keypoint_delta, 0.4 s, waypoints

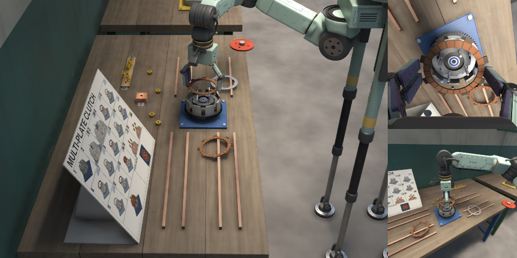R 20 932 1478, 0 100 0, 91 0 -41, 103. Base. Camera 1052, -1 60 80, 100 1 0

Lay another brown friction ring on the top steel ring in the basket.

R499502497505500494496500500 B500500500
